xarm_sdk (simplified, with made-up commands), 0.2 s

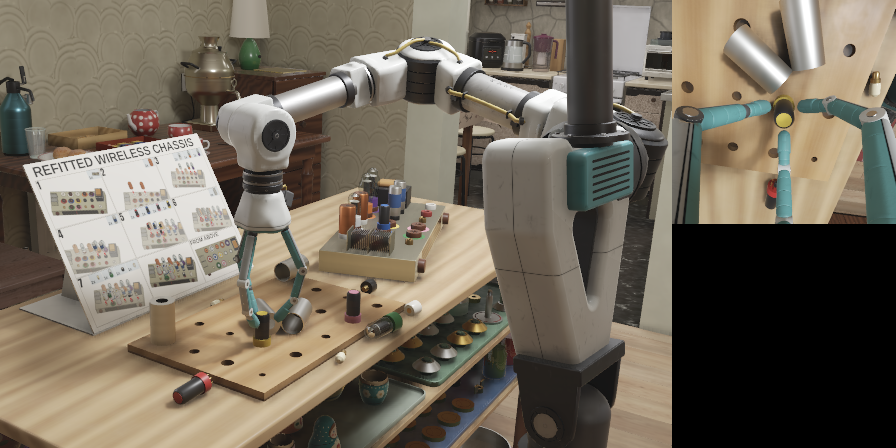R 471 111 63, 0 -1 -100, -99 17 0, 35, tips 0 -24 199, 21 12 199, -21 12 199. Base. Camera -380 898 548, 64 -72 -28, -74 -67 3
arm.set_servo_cartesian([471.4, 110.8, 63.0, -179.8, -0.3, -99.8])
arm.set_gripper_position(170)
arm.move_thumb(0.0, -23.5, 199.1)
arm.move_index(20.8, 12.0, 199.2)
arm.move_middle(-20.9, 12.2, 199.3)
base.move(0.0, 0.0, 0.0)

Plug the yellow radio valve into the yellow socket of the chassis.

arm.set_servo_cartesian([471.4, 111.0, 58.4, -179.7, -0.3, -99.8])
arm.set_gripper_position(131)
arm.move_thumb(0.0, -19.8, 199.1)
arm.move_index(17.0, 10.2, 199.2)
arm.move_middle(-17.1, 10.3, 199.3)
base.move(0.1, 0.0, 0.0)
